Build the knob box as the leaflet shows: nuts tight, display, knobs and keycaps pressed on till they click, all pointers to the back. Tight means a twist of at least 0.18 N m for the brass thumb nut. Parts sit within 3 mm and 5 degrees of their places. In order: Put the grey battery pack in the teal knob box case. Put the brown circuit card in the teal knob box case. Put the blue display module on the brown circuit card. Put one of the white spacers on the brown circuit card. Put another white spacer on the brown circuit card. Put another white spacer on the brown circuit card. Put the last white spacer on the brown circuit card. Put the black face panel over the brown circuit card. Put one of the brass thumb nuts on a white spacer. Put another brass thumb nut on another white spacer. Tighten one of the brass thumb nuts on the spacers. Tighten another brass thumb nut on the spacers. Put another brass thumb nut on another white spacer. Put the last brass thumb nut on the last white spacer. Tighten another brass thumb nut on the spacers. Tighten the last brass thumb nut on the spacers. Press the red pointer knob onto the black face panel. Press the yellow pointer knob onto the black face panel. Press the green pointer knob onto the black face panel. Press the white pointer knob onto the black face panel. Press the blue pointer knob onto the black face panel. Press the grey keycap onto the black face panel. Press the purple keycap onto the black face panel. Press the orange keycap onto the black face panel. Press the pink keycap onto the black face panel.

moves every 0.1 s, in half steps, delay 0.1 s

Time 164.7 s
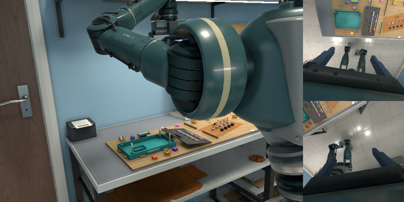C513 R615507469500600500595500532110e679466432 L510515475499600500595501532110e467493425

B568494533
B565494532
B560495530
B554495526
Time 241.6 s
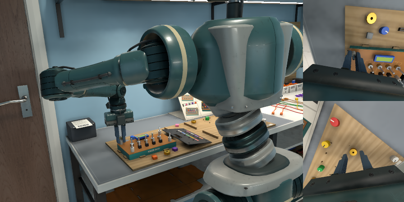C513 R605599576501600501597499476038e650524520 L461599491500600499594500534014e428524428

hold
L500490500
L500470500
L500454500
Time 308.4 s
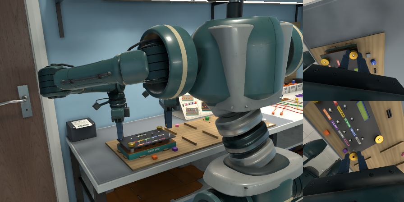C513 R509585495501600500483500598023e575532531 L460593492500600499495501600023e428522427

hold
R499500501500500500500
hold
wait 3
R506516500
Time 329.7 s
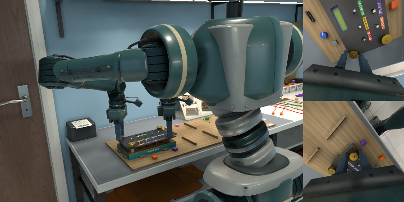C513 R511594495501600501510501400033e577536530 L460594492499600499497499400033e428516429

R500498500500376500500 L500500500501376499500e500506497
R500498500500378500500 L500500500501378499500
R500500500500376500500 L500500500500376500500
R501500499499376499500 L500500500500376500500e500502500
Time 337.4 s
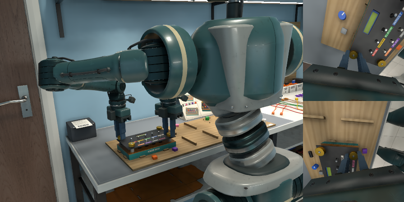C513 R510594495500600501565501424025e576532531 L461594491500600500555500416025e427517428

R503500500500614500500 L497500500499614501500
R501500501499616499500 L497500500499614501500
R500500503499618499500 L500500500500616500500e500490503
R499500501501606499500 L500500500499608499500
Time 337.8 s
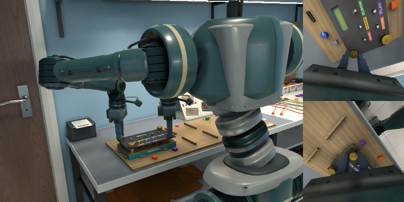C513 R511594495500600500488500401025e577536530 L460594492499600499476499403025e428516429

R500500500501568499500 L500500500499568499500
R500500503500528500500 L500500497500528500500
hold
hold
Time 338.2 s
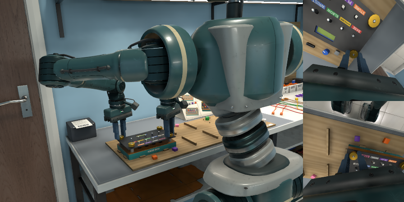C513 R510594494500600500442500419023e577540529 L460594492500600500432500427024e428515429

R500500503500502500515 L500500497497502500514
R500500503500502500511 L500500497497502500511
hold
L500500500500500500500
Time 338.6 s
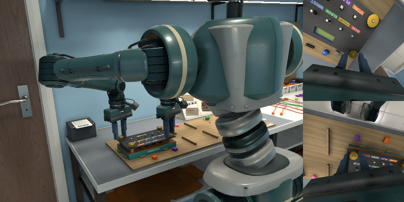C513 R511594495500600500441500419033e577540529 L460594492500600499431499428035e428515429

R500498500 L500498500
R500486500 L500484500
R501472501 L499470499
R512470514501498501500 L490468488
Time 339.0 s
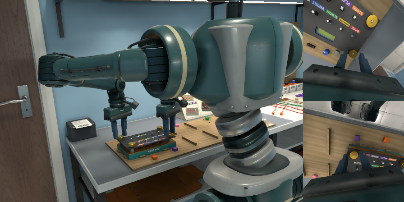C513 R511592495500600500441500419034e577539529 L460592492500600499431499428035e427515429

R528480531500496500500 L475476471
R552490558501494499500 L452482446
R573498583501490499500 L431484424
R585504594500488500500 L419486413
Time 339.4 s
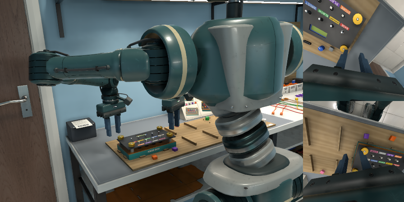C513 R518589504500600501444501417034e585536533 L453587483499600499431499428035e425512421

R586506592500488500500 L421486415
R587508595500488500500 L419486413e503494389
R584506595500488500500 L419486413e511496393
R585508596500490500500 L418488412e519500399
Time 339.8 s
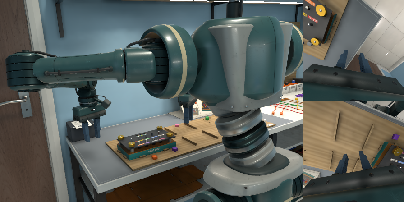C513 R536590524500600501451501413034e608532536 L436584465499600499431499428035e424511397

R587508595501490499500 L422488413499500499500e524502408
R585506594501488499500 L437490432
R585506596501488499500 L455494451
R587508598500488500500 L475496474
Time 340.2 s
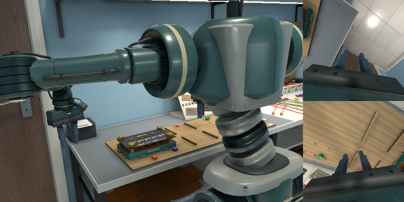C513 R555591544501600501459501409034e626528533 L422581449500600499431499428035e429512378

R584508595500488500500 L491498492
R587508598500488500500
R585508596501488499500
R585508596501488499500
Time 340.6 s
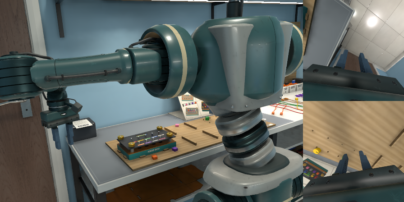C513 R573593564501600500466500406034e637525529 L420581447500600499431499428035e430512375

R585506596501488499500
R585506596500488500500
R587508598500488500500
R584510595503490500500
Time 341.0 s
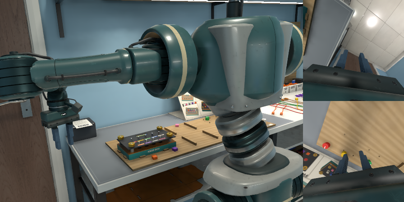C513 R591594585501600499475500403034e638525528 L420581447500600498431499428035e430512375

R573512586503490500500
R552516561501492499500
R527520533
R509514514501498499500
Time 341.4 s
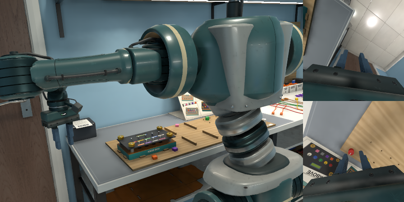C513 R604597600501600499480499402034e631526531 L420581447500600498431499428035e430512375

hold
hold
hold
hold
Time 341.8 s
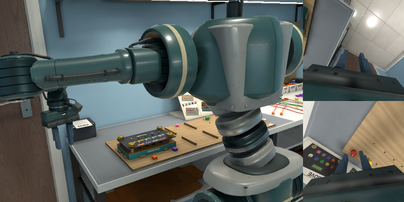C513 R605599601502600500481500402034e629527532 L420581447500600498431499428035e430512375

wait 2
R494512503
R490526505500498500500
R492536503
R497534500
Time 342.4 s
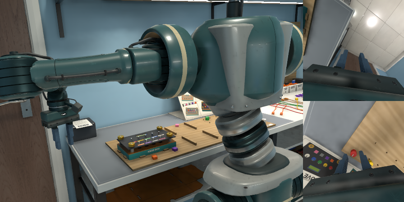C513 R604602601502600500482500402034e627528532 L420581447500600498431499428035e430512375

R499524499
R500510500
R500502500
hold
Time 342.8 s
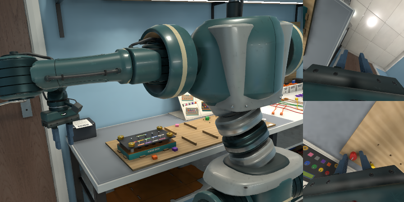C513 R604606601502600500482500402034e625531532 L420581447500600498431499428035e430512375

R500500500500500500465
hold
hold
hold
hold
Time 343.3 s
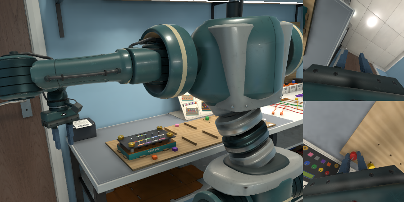C513 R604606601502600500482500402020e625531532 L420581447500600498431499428035e430512375

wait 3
R500486500
R499474499
R488468489
R472472474
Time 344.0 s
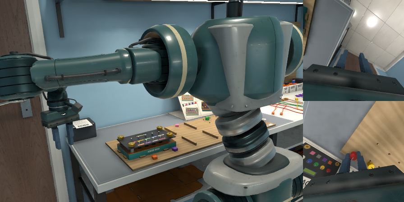C513 R604604601502600500482500402020e626530532 L420581447500600498431499428035e430512375

R444474452
R423478433
R410482421500502500500
R407488418e507492498
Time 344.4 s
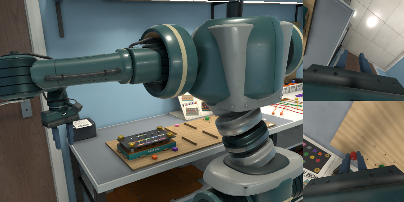C513 R593598592502600501482501402020e633527531 L420581447500600498431499428035e430512375

R407490418e493496505
R406490420e485498508
R407490421
R406488420499500501500
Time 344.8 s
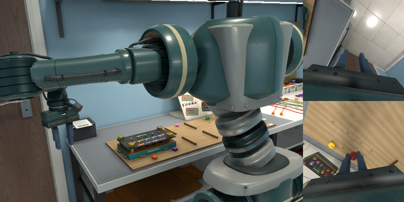C513 R574596575502600501481501402020e632526531 L420581447500600498431499428035e430512375

R408488419
R408488419
R409488422
R407490421
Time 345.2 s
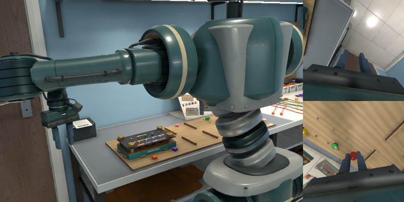C513 R554593559501600501481501402020e624528534 L420581447500600498431499428035e430512375

R406490420
R406488420500502500500
R407488421
R407488421
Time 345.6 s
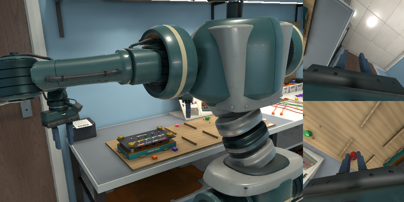C513 R535591542501600501480501402020e609530536 L420581447500600498431499428035e430512375

R411488422499500501500
R410488424
R407490421
R407490421
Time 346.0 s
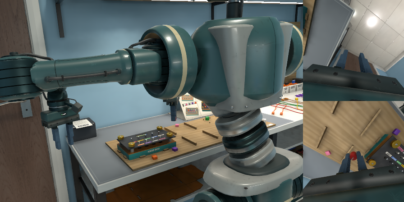C513 R515588525501600501480501402020e590532535 L420581447500600498431499428035e430512375

R407490418500500500500
R410490421
R407490421
R406490420
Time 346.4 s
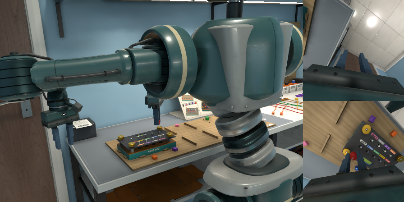C513 R496586508501600501479501402020e568532528 L420581447500600498431499428035e430512375

R409492422
R417494427500502503500
R437502445
R463508469
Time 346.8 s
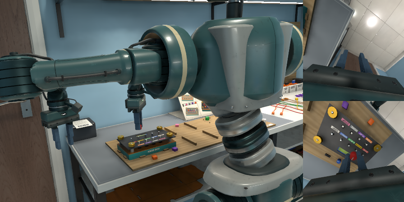C513 R478585492501600501479501402020e549530515 L420581447500600498431499428035e430512375

R484508488
R494504497500500500500
R499500499
hold
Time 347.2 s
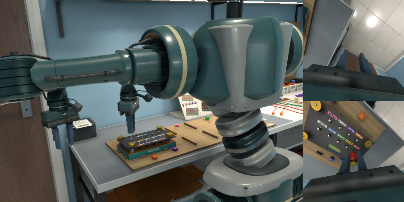C513 R472586488500600501478501402020e544530510 L420581447500600498431499428035e430512375

hold
hold
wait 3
R497518500
R493534502500502500500
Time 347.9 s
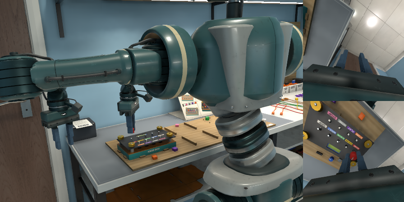C513 R472586487500600501479501402020e544530510 L420581447500600498431499428035e430512375

R494532500
R497518500
R500512500500500500500
R500512500
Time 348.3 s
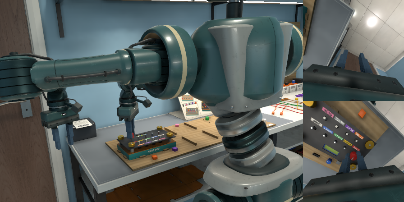C513 R471591487501600501478501403020e543533508 L420581447500600498431499428035e430512375

R500512500
R500512500
R500512500
R500512500
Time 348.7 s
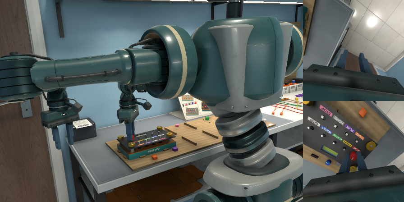C513 R472594488501600501478501403020e543534508 L420581447500600498431499428035e430512375

R500510500
hold
R500506500
R500500500
hold
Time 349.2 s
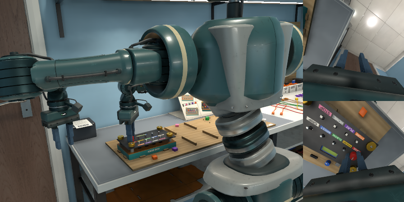C513 R472594488501600501478501403020e543534507 L420581447500600498431499428035e430512375

hold
hold
R500500500500500500514
R500500500500500500507
hold
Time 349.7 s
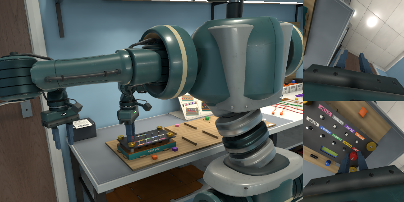C513 R472594488501600501478501403028e543534507 L420581447500600498431499428035e430512375

hold
R500490500
R500474500
R507466507500502500503
R524472519
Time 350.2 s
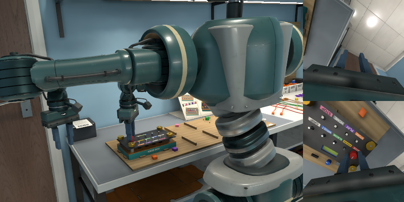C513 R471592487501600501478501403027e543533508 L420581447500600498431499428035e430512375

R546484542500506500504
R574494564500512500500
R590498579499514499500
R599500587499514499500
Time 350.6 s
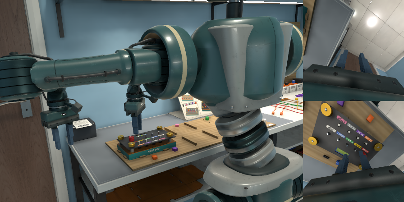C513 R480588495500600501473501404033e552532517 L420581447500600498431499428035e430512375

R599502585500514500500
R600504586500514500500
R597506583499514499500
R599506585500516497500
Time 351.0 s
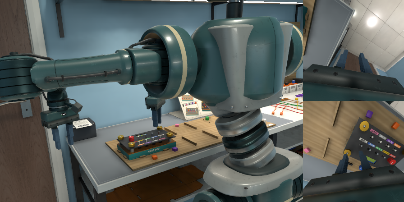C513 R501588514500600501463501407033e574532531 L420581447500600498431499428035e430512375

R600506586500516497500
R598508586500514500500
R596510585500514500500
R597510583501514499500
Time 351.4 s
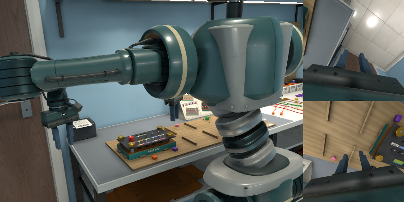C513 R522590532501600500453501412033e597531536 L420581447500600498431499428035e430512375

R599508585501514499500
R596508585500514500500
R598510586500516500500
R600510586499514499500
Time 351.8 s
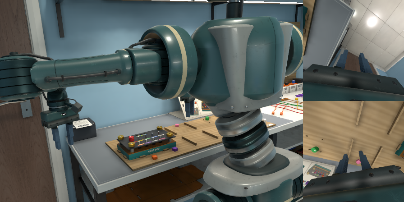C513 R542591550501600501445501417033e616530535 L420581447500600498431499428035e430512375

R599508585500514500500
R598508586501514499500
R598510586501516499500
R596510585500514500500
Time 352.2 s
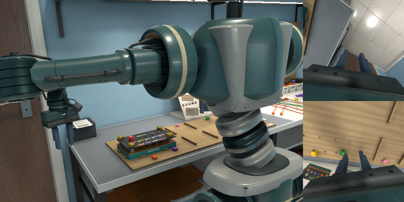C513 R563593568501600500436501423033e628528532 L420581447500600498431499428035e430512375

R596510585500514500500
R593512582501514499500
R574516564501510499500
R549520542501506499500
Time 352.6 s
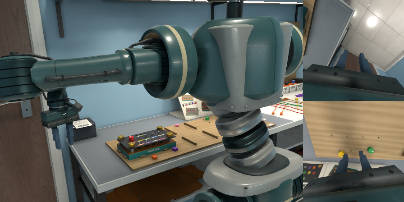C513 R583596585501600499428501430033e632527531 L420581447500600498431499428035e430512375

R521518519503504500500
hold
R501502501
hold
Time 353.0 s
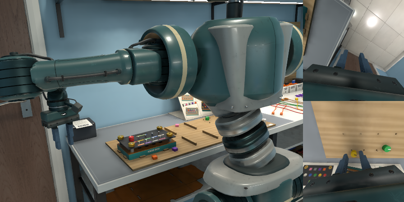C513 R590599591502600500426501433033e632528531 L420581447500600498431499428035e430512375

hold
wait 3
R497512503497508500500
R494526503497516500500
R496536502499514501500
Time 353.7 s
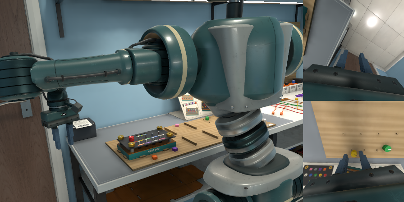C513 R590599591502600500425501434033e631529531 L420581447500600498431499428035e430512375

R500534500
R500522500
R499510499
R500502500
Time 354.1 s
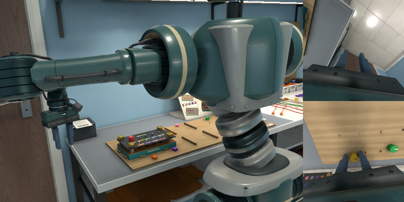C513 R589606591501600499421500439033e629531531 L420581447500600498431499428035e430512375

hold
R501500501500500500467
hold
hold
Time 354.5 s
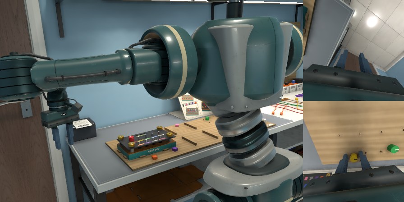C513 R589606591501600499421500439033e629531531 L420581447500600498431499428035e430512375

hold
hold
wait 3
R500486500
R497474497
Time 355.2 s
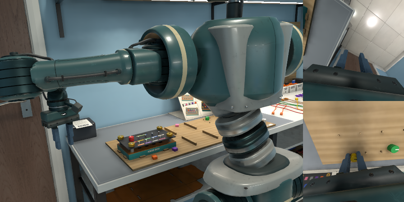C513 R589606591501600499421500439019e629531531 L420581447500600498431499428035e430512375

R487470488500504500500
R469476472499510499500
R444480449499520499500
R423482430500528500500
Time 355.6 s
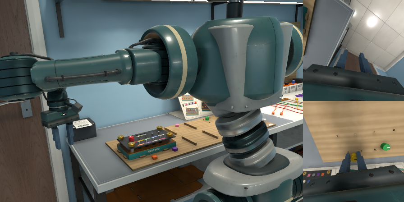C513 R586601588501600499419501442019e631530531 L420581447500600498431499428035e430512375

R410484418500532500500
R407484415500532500500e482498508
R407484415497532500500
R408484417499534501500
